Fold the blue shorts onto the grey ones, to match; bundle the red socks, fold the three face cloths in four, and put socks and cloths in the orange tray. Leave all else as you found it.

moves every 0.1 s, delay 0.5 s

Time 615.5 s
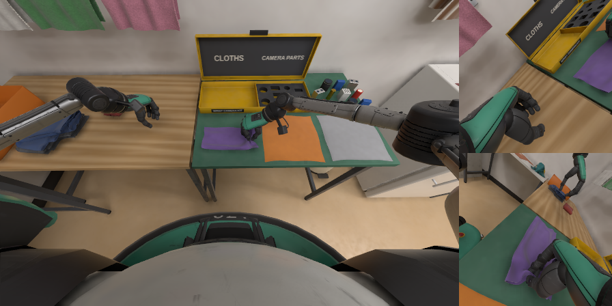C560 R522636348497600500400497506000t516528623i520544623m506543623r487547621l472549610e593553290 L430608347500600500474500404027t515474624i521433626m504433625r487432622l473430609e378550252 E500557

R498490500500499499500
R498488500
R498488500500500498500t502527490
R497488500
R495488500500500497500
R494488500500500497500
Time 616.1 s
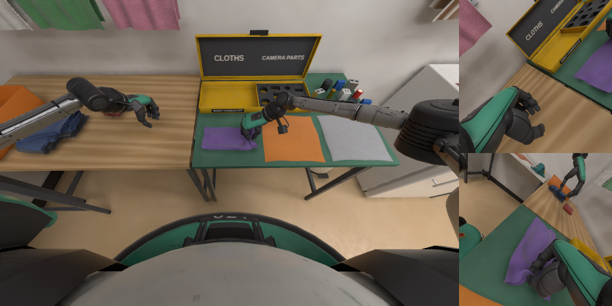C560 R521634348497600500400497505000t516530623i520545623m505544624r487547622l472549610e594551290 L430608347500600500474500404027t515474624i521433626m504433625r487432622l473430609e378550252 E500557

R492487501500500496500
R490487500499500496500
R488488501500500496500
R487490501500500496500e489488509
R488491501500500495500
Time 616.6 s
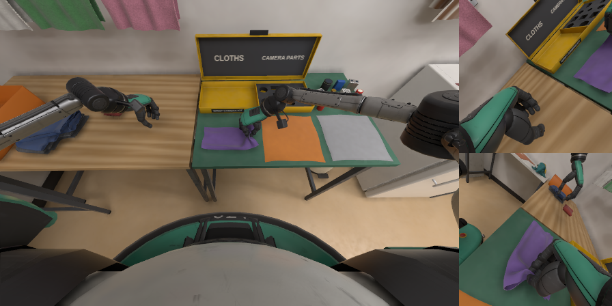C560 R520628348501600500400501505000t516530624i520545624m503544624r487547622l472549610e594547292 L430608347500600500474500404027t515474624i521433626m504433625r487432622l473430609e378550252 E500557

R488491501500500495500
R488493500500500495500
R488494500500500495500
R488495501500500495500
R488495501499500495500
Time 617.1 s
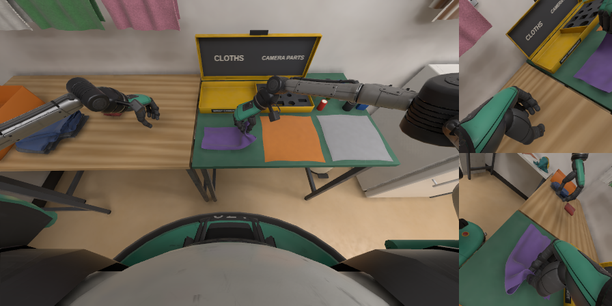C560 R514622348508600500400508505000t516530624i520545624m503544624r487547622l472549610e589542296 L430608347500600500474500404027t515474624i521433626m504433625r487432622l473430609e378550252 E500557

R488496500500500495500
R488496500500500496500
R490497500500500496500
R491498500500500496500
R491499500500500496500
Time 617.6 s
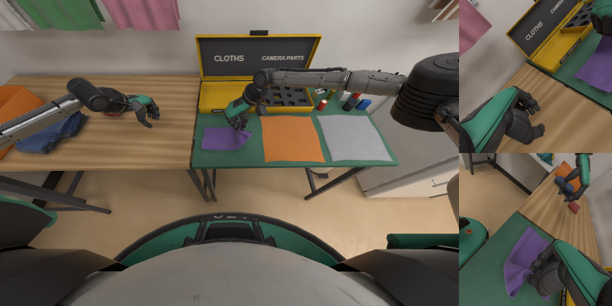C560 R508619349518598499402518505000t516531624i520545624m503544624r487547622l472549610e582538300 L430608347500600500474500404027t515474624i521433626m504433625r487432622l473430609e378550252 E500557

R493499500500500497500
R496499500
hold
hold
hold
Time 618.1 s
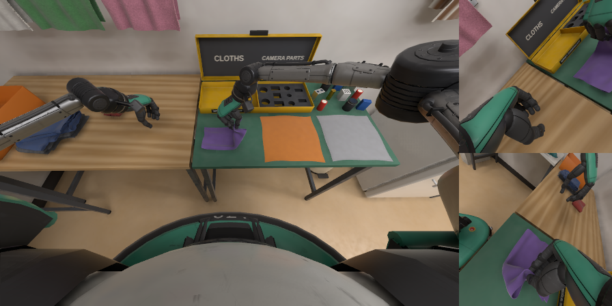C560 R503617349525597499403525505000t516531624i520545624m503544624r487547621l472549610e575537302 L430608347500600500474500404027t515474624i521433626m504433625r487432622l473430609e378550252 E500557

hold
hold
hold
hold
hold
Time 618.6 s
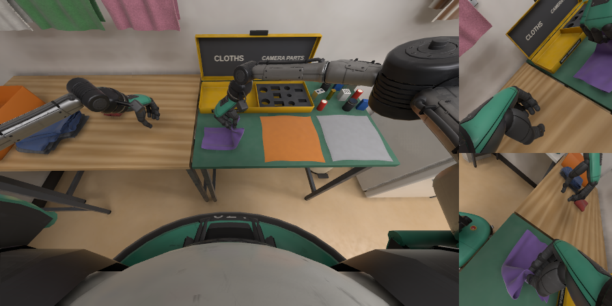C560 R501617349527596499404527505000t516531624i520545624m503544624r487547621l472549610e574536303 L430608347500600500474500404027t515474624i521433626m504433625r487432622l473430609e378550252 E500557

hold
hold
hold
hold
hold
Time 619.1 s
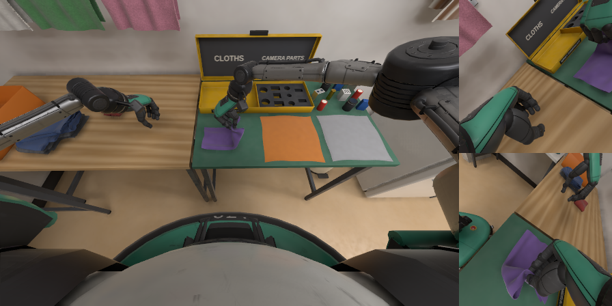C560 R501617349527596499404527505000t516531624i520545624m503544624r487547621l472549610e574536303 L430608347500600500474500404027t515474624i521433626m504433625r487432622l473430609e378550252 E500557

hold
hold
hold
hold
hold
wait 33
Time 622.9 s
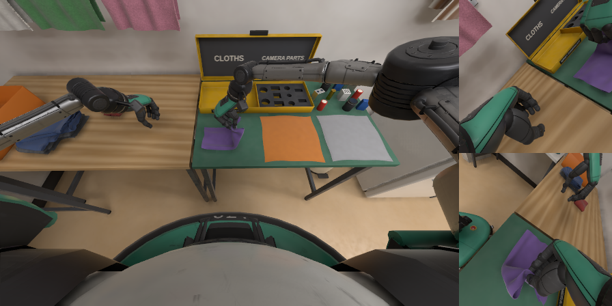C560 R501617349527596499404527505000t516531624i520545624m503544624r487547621l472549610e574536303 L430608347500600500474500404027t515474624i521433626m504433625r487432622l473430609e378550252 E500557

hold
hold
hold
hold
hold
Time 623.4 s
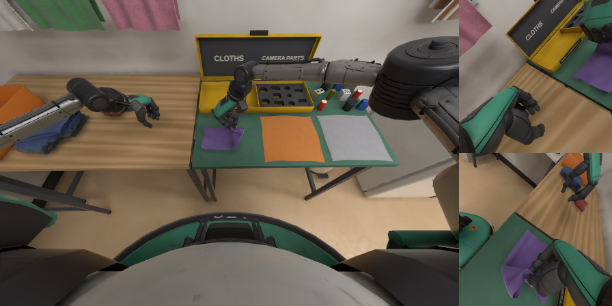C560 R501617349527596499404527505000t516531624i520545624m503544624r487547621l472549610e574536303 L430608347500600500474500404027t515474624i521433626m504433625r487432622l473430609e378550252 E500557

hold
hold
hold
hold
hold
hold
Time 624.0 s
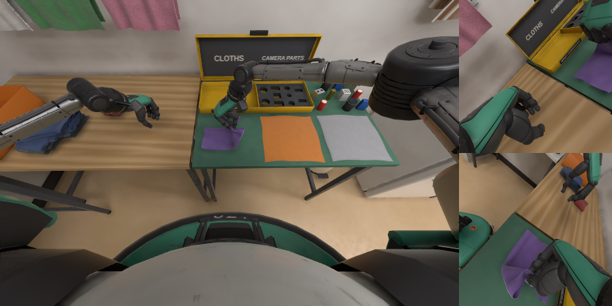C560 R501617349527596499404527505000t516531624i520545624m503544624r487547621l472549610e574536303 L430608347500600500474500404027t515474624i521433626m504433625r487432622l473430609e378550252 E500557

hold
hold
hold
hold
hold
hold
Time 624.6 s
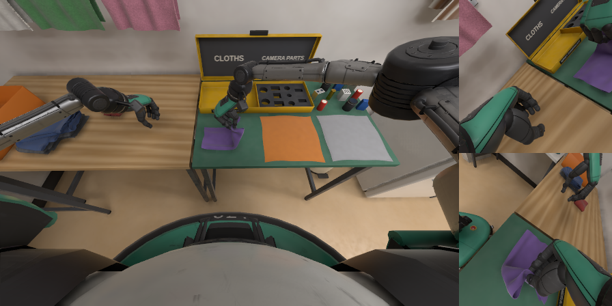C560 R501617349527596499404527505000t516531624i520545624m503544624r487547622l472549610e574536303 L430608347500600500474500404027t515474624i521433626m504433625r487432622l473430609e378550252 E500557

hold
hold
hold
hold
hold
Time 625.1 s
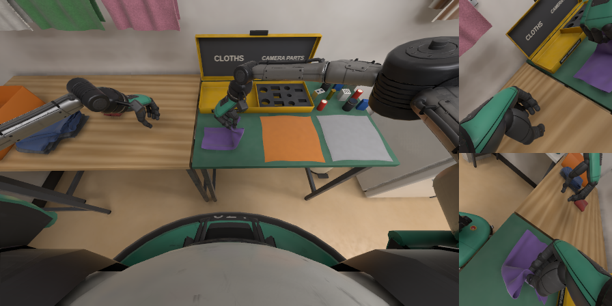C560 R501617349527596499404527505000t516531624i520545624m503544624r487547622l472549610e574536303 L430608347500600500474500404027t515474624i521433626m504433625r487432622l473430609e378550252 E500557

hold
hold
hold
hold
hold
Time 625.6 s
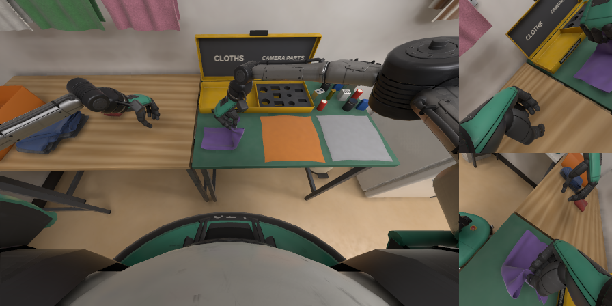C560 R501617349527596499404527505000t516531624i520545624m503544624r487547622l472549610e574536303 L430608347500600500474500404027t515474624i521433626m504433625r487432622l473430609e378550252 E500557

hold
hold
hold
hold
hold
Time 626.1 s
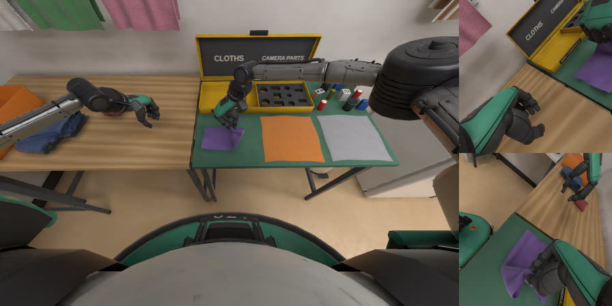C560 R501617349527596499404527505000t516531624i520545624m503544624r487547621l472549610e574536303 L430608347500600500474500404027t515474624i521433626m504433625r487432622l473430609e378550252 E500557

hold
hold
hold
hold
hold
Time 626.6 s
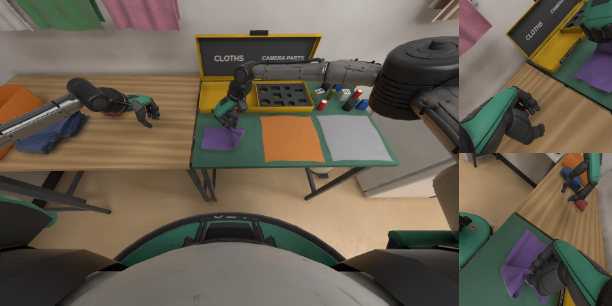C560 R501617349527596499404527505000t516531624i520545624m503544624r487547622l472549610e574536303 L430608347500600500474500404027t515474624i521433626m504433625r487432622l473430609e378550252 E500557

hold
hold
hold
hold
hold
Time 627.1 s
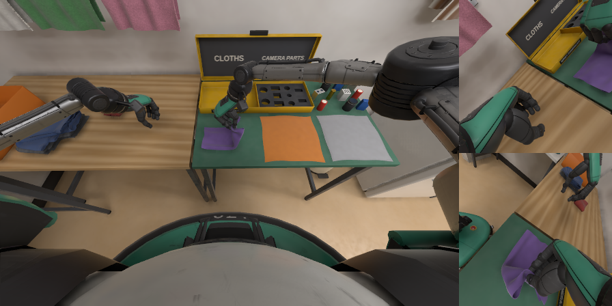C560 R501617349527596499404527505000t516531624i520545624m503544624r487547621l472549610e574536303 L430608347500600500474500404027t515474624i521433626m504433625r487432622l473430609e378550252 E500557

hold
hold
hold
hold
hold
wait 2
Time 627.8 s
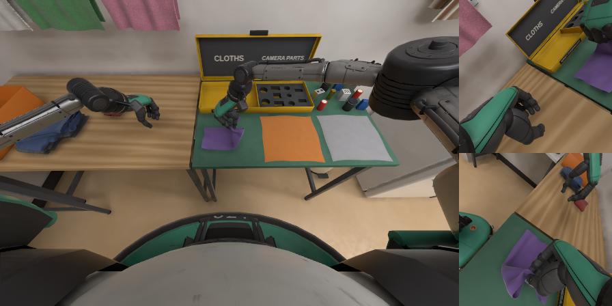C560 R501617349527596499404527505000t516531624i520545624m503544624r487547622l472549610e574536303 L430608347500600500474500404027t515474624i521433626m504433625r487432622l473430609e378550252 E500557

hold
hold
hold
hold
hold
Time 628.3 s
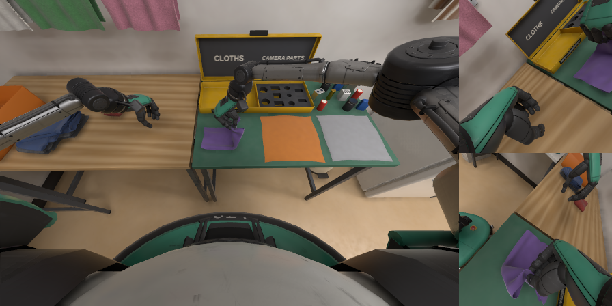C560 R501617349527596499404527505000t516531624i520546624m503544624r487547622l472549610e574536303 L430608347500600500474500404027t515474624i521433626m504433625r487432622l473430609e378550252 E500557

hold
hold
hold
R496500500500500498500
R492501501500500497500
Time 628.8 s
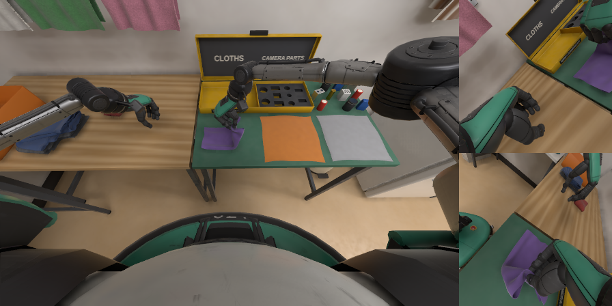C560 R501617349527596499404527505000t516531624i520545624m503544624r487547622l472549610e574536303 L430608347500600500474500404027t515474624i521433626m504433625r487432622l473430609e378550252 E500557

R489501501500500495500
R488502500499500494500e479496504
R486503501499500494500
R486505501500500494500
R486505501500500494500
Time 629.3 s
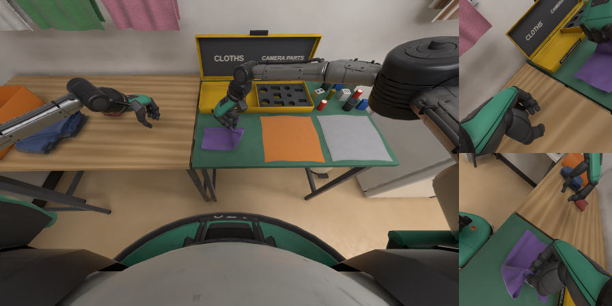C560 R500617349529596499404529505000t516531624i520546624m503544624r487547621l472549610e571536303 L430608347500600500474500404027t515474624i521433626m504433625r487432622l473430609e378550252 E500557

R486506501500500493500
R486507501500500493500
R486507501500500492500
R487508501500500493500
R487509500500500493500
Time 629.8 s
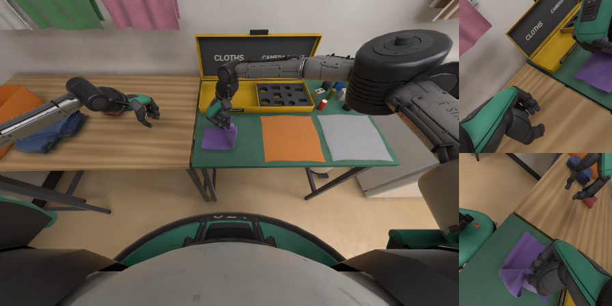C560 R494619349538592498408538505000t516531624i520545624m503544624r487547622l472549610e559536305 L430608347500600500474500404027t515474624i521433626m504433625r487432622l473430609e378549252 E500557

R489510500500500493500
R490510501500500494500
R491511501501500495500
R491510501501499495500e470517485
R491507502501499496500e467518480
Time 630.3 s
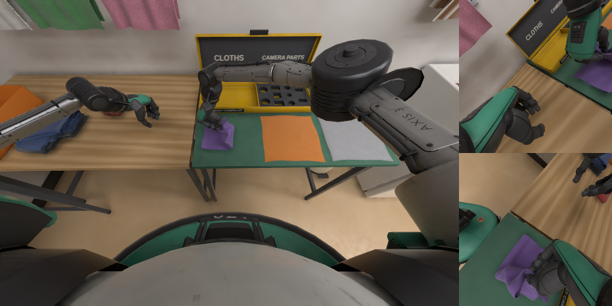C560 R487623350550586496414550505000t516531624i520545624m503544624r487547621l472549610e543540303 L430608347500600500474500404027t515474624i521433626m504433625r487432622l473430609e378549252 E500557

R494508500500500496500e467515478
R499506498e479508486
Re493504495
hold
hold
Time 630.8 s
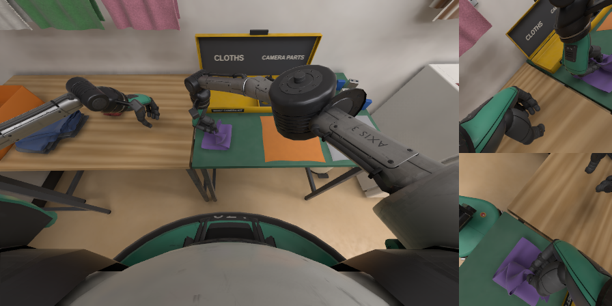C560 R483628350559581497419559504000t516531624i520545624m503544624r487547622l472549610e526548296 L430608347500600500474500404027t515474624i521433626m504433625r487432622l473430609e378549252 E500557

hold
hold
hold
hold
hold
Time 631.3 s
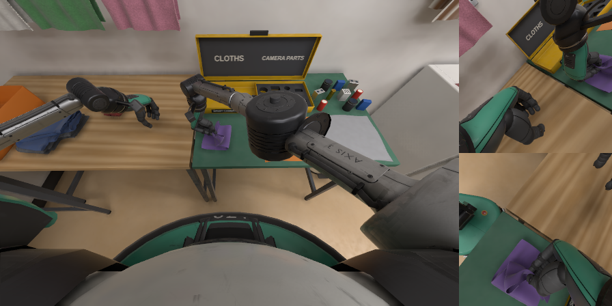C560 R482630350561579496421561504000t516531624i520545624m503544624r487547622l472549610e520551292 L430608347500600500473500404027t515474624i521433626m504433625r487432622l473430609e378550252 E500557

hold
hold
hold
hold
hold
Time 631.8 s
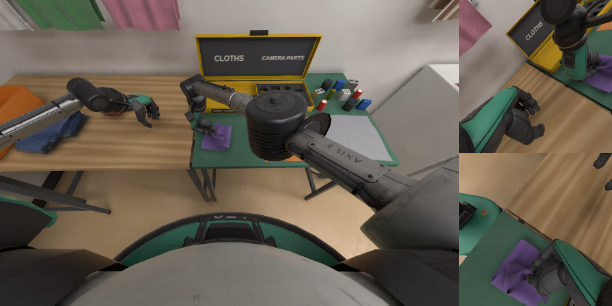C560 R482630350561579497421561504000t516531624i520545624m503544624r487547622l472549610e521551292 L430608347500600500473500404027t515474624i521433626m504433625r487432622l473430609e378550252 E500557

hold
hold
hold
hold
hold
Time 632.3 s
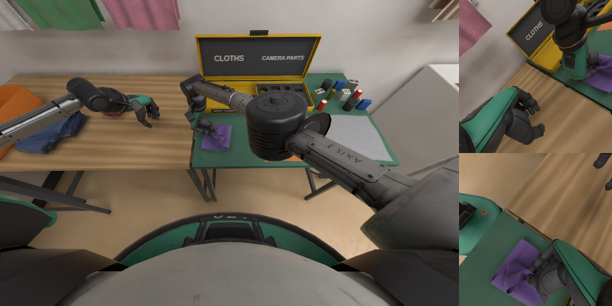C560 R482630350561579497421561505000t516531624i520545624m503544624r487547622l472549610e521551292 L430608347500600500474500404027t515474624i521433626m504433625r487432622l473430609e378550252 E500557

hold
hold
hold
hold
hold
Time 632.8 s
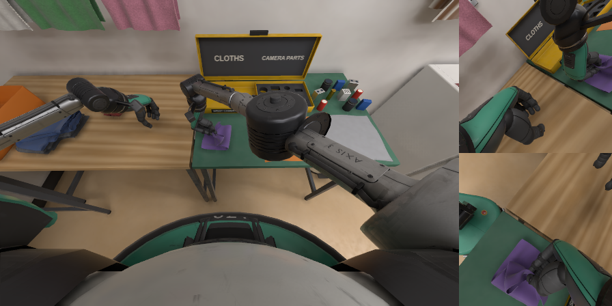C560 R482630350561579497421561505000t516531624i520546624m503544624r487547622l472549610e521551292 L430608347500600500474500404027t515474624i521433626m504433625r487432622l473430609e378550252 E500557

hold
hold
hold
hold
hold
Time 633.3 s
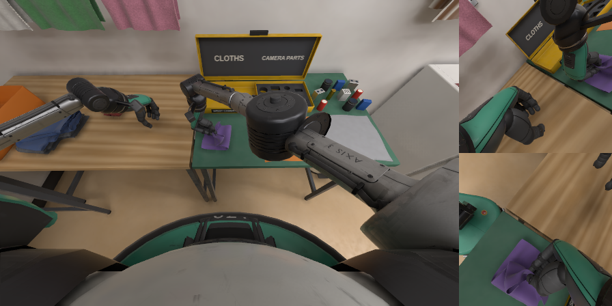C560 R482630350561579497421561505000t516531624i520546624m503544624r487547622l472549610e521551292 L430608347500600500474500404027t515474624i521433626m504433625r487432622l473430609e378550252 E500557

hold
hold
hold
hold
hold
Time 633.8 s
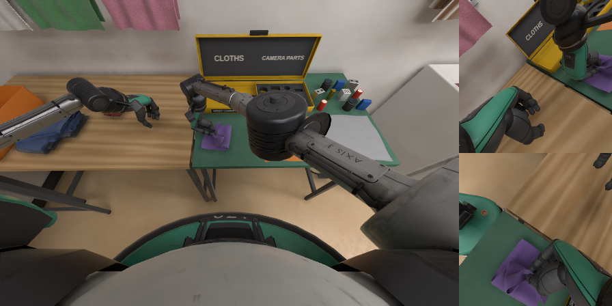C560 R482630350561579497421561505000t516531624i520546624m503544624r487547622l472549610e521551292 L430608347500600500474500404027t515474624i521433626m504433625r487432622l473430609e378550252 E500557

hold
hold
hold
hold
hold
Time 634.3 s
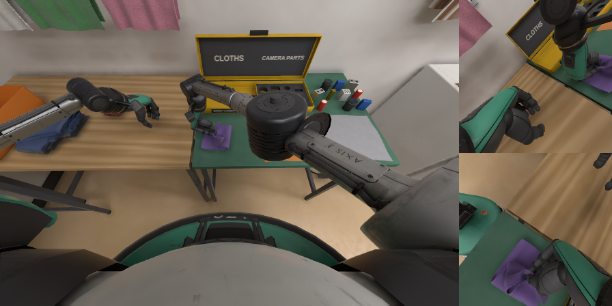C560 R482630350561579497421561505000t516531624i520546624m503544624r487547622l472549610e521551292 L430608347500600500474500404027t515474624i521433626m504433625r487432622l473430609e378550252 E500557

hold
hold
hold
hold
hold
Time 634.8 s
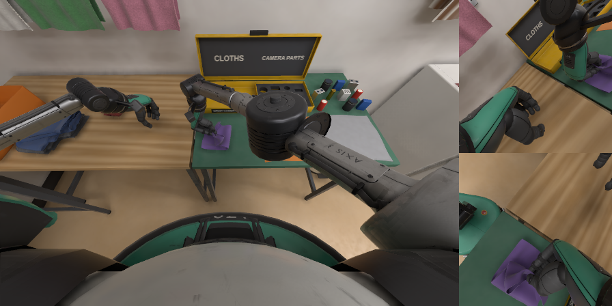C560 R482630350561579497421561505000t516531624i520546624m503544624r487547622l472549610e521551292 L430608347500600500474500404027t515474624i521433626m504433625r487432622l473430609e378550252 E500557

hold
hold
hold
hold
hold
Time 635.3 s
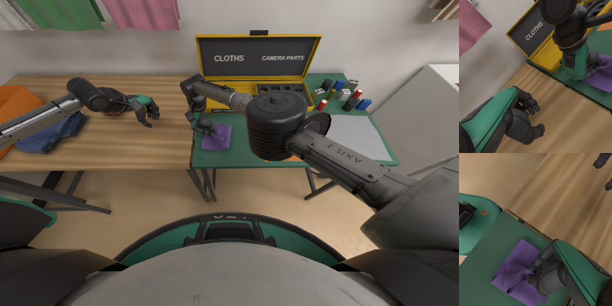C560 R482630350561579497421561505000t516531624i520546624m503544624r487547622l472549610e521551292 L430608347500600500474500404027t515474624i521433626m504433625r487432622l473430609e378550252 E500557

hold
hold
hold
hold
hold
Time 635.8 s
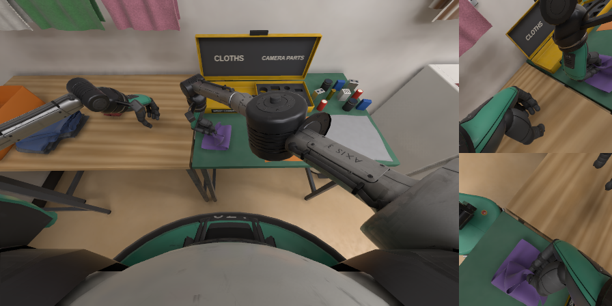C560 R482630350561579497421561505000t516531624i520546624m503544624r487547622l472549610e521551292 L430608347500600500474500404027t515474624i521433626m504433625r487432622l473430609e378550252 E500557

hold
hold
hold
hold
hold
